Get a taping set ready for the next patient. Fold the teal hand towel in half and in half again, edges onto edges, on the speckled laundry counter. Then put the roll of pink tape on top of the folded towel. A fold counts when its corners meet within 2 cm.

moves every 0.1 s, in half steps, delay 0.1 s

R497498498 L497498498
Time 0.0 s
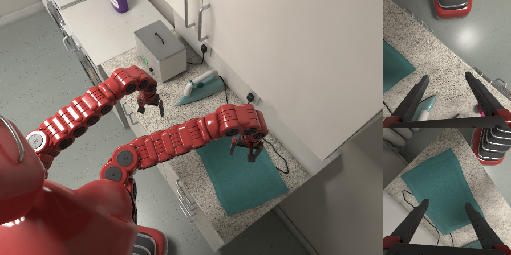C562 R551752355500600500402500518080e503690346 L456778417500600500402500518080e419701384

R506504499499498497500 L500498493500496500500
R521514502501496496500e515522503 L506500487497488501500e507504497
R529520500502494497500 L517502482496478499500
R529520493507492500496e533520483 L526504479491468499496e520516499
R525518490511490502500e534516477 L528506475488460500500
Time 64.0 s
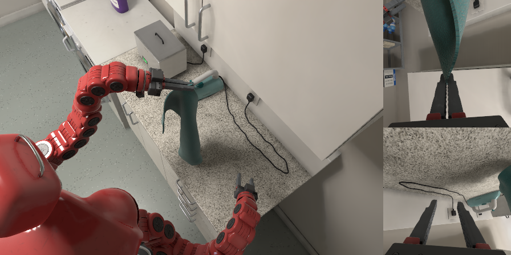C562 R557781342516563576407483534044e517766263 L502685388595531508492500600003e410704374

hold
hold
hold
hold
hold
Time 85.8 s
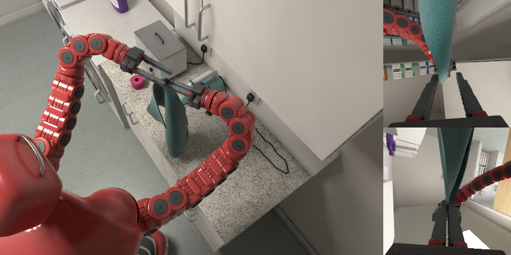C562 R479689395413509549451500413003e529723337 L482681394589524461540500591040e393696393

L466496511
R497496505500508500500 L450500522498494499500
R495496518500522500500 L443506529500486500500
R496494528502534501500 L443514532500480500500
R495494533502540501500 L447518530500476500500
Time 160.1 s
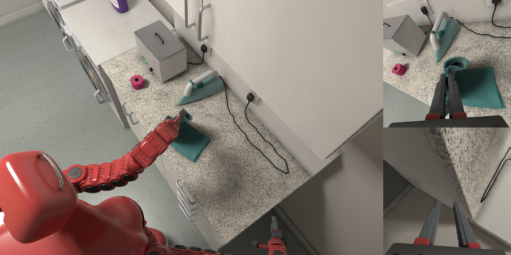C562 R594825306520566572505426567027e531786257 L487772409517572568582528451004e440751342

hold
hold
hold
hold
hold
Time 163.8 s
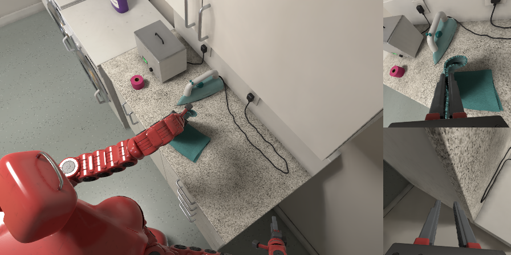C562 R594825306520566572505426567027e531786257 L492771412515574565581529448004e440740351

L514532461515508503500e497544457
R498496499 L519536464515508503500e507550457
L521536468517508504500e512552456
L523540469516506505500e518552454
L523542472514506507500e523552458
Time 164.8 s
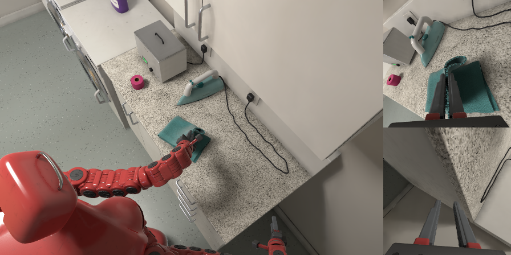C562 R594825306520566572505426567027e531786257 L502791399517561577572546448004e444762332

L518540480512506508500
L518538483510506507500
L514530485510506507500
L509518489
hold
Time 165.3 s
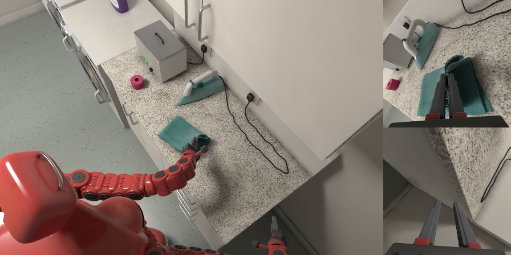C562 R594825306520566572505426567027e531786257 L506800395517555581567554449004e446769328

L498500496501500503500
L497498498
hold
hold
hold
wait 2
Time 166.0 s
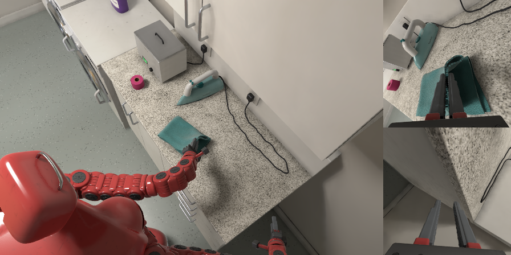C562 R594825306520566572505426567027e531786257 L506801395517555582566555449004e447769328

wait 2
L501502496503502502500
L504510493505502503500
L509520489508502505500
L513524487510504507500
L513526487509506508500e513518487
L512528486509506508500
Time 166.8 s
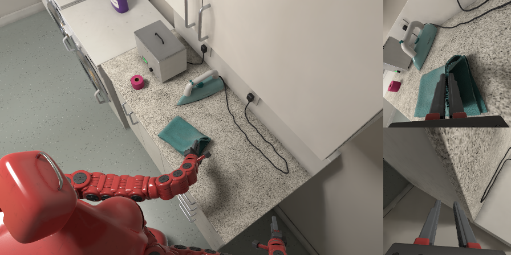C562 R594825306520566572505426567027e531786257 L508804394516552584564559451004e448771326

L510526485509506508500
L507524486510504507500
L506522487510504507500
L505520489510504507500
L504518491507504507500
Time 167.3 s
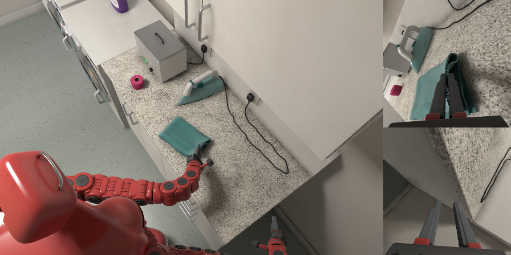C562 R594825306520566572505426567027e531786257 L511811391516547587558566453004e451775323

L503516492506502506500
hold
L499502494
hold
hold
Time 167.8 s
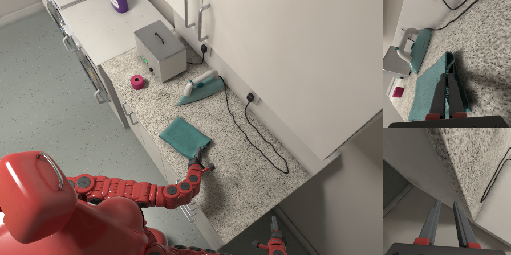C562 R594825306520566572505426567027e531786257 L512814389516544588555570455005e452776322

hold
L499496497503500499525
L501494496
L500492493
L498490492500500500500
L498488484
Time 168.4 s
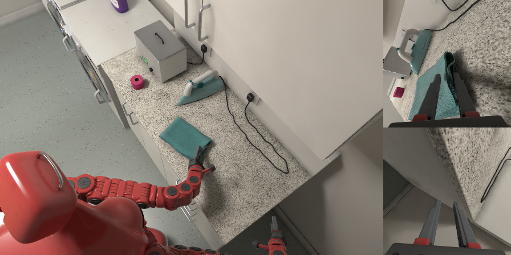C562 R594825306520566572505426567027e531786257 L513814389516543589555570455030e453776321

L499484476
L499478461e506494476
L498468448e500488467
L493454438e496482462
L491438434
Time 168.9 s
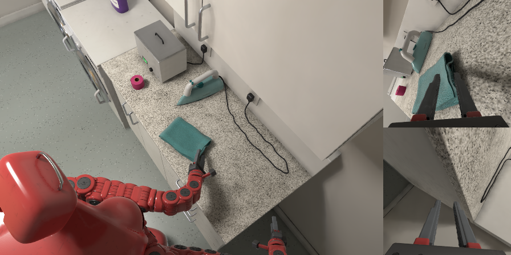C562 R594825306520566572505426567027e531786257 L513809381516544588555570455030e452774317

L486434441
L486438452
L488460471
hold
hold
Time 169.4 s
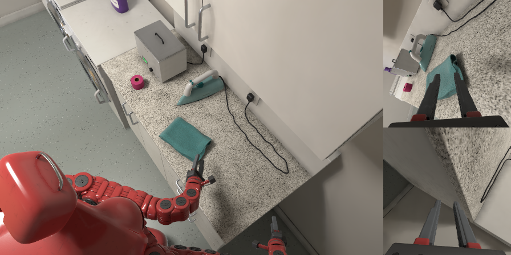C562 R594825306520566572505426567027e531786257 L511797370517544588555570455030e450767311

L498496499
hold
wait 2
L497498498500500500540
L497498498500500500540
L497496498500500500540
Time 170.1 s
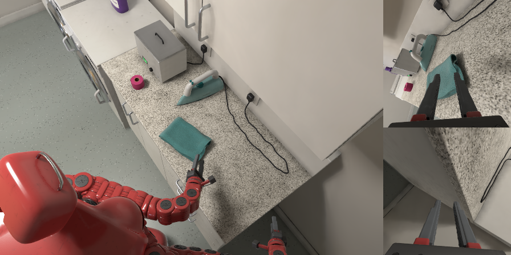C562 R594825306520566572505426567027e531786257 L511797370516544588555570455030e450767310

L498496499500500500540
L498496499500500500530
hold
hold
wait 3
L484482495501496496500e493508488
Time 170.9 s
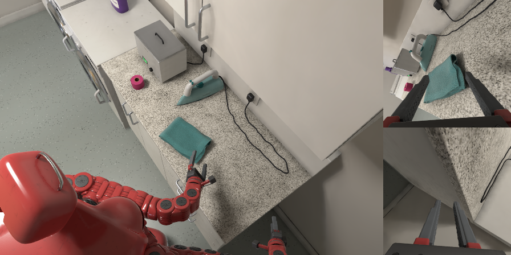C562 R594825306520566572505426567027e531786257 L511797370516544588555570455079e450766310

L469470496498494492500e482518483
L455468532497490486500e477536492
L445478576495486482500e481550504
L438488610495482482500e491556513
L434490615496482481500e492544526
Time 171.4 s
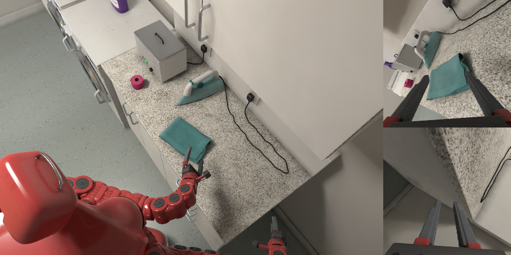C562 R594825305520566572505426567027e531786257 L505792375515545588563565456079e446772309

L431488613498484482500e490528541
L430488610499484480500
L426490609498484482500
L428492606496484481500
L426492605496486481500
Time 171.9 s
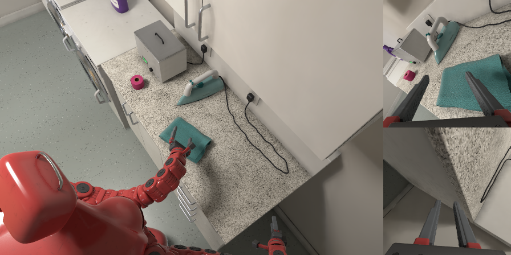C562 R594825306520566572505426567027e531786257 L489791402510547588577553463079e443778318

L424494605496484481500
L420496603496484481500
L420496600496484481500
L418498599496486481500
L416500598496486481500
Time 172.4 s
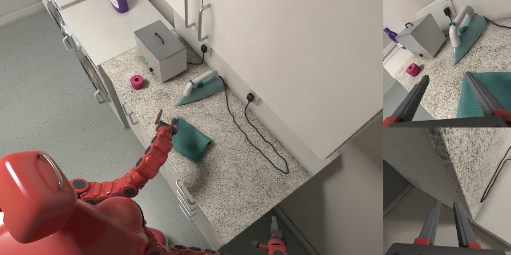C562 R594825306520566572505426567027e531786257 L472791426506549587588539472079e437779334

L415502597496486481500
L414504594496484481500
L411508592494484480500
L409510591494484480500
L407512590495484478500
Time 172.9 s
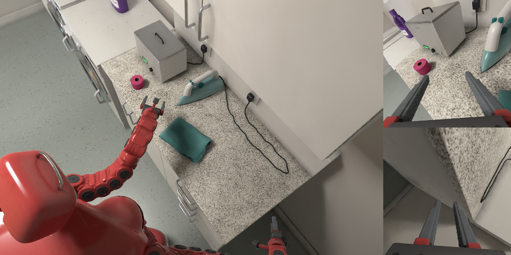C562 R594825306520566572505426567027e531786257 L453792449503551586595524482079e427779353

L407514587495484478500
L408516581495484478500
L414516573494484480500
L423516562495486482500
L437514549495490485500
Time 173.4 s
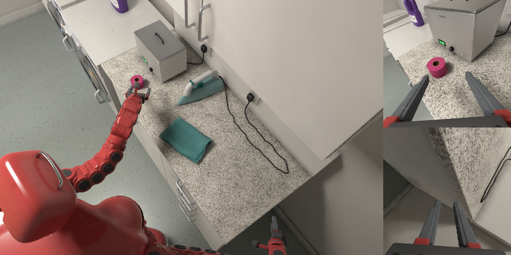C562 R594825306520566572505426567027e531785257 L432796469501555584600507495079e412779371

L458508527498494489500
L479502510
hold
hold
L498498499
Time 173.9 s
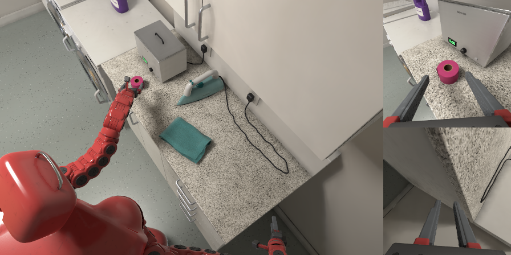C562 R594825306520566572505426567027e531785257 L424798476501556583600499500079e406779377

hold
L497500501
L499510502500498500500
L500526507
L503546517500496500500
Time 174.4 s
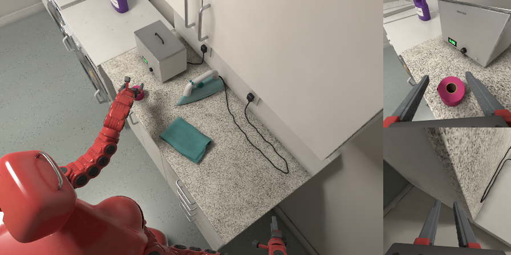C562 R594825306520566572505426567027e531785257 L424799476500556583600499500079e406779377

L503560524502496501500
L502564525502496501500
L501556524
L498544521
L496530517499500497500
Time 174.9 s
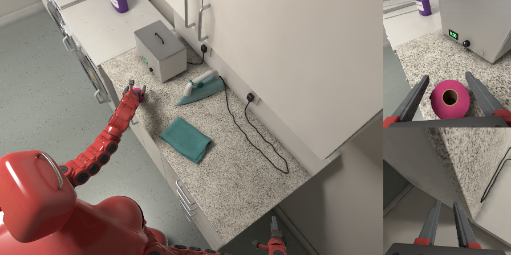C562 R594825306520566572505426567027e531785257 L425812481497556583600501503079e405783381

L496518509
hold
hold
L499496497500500500476
hold
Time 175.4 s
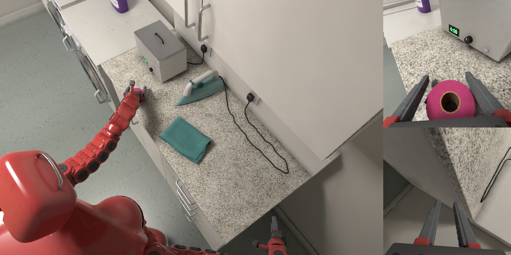C562 R594825306520566572505426567027e531785257 L425816484497556583600500503079e403783383

hold
hold
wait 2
L497498498500500500516
hold
hold
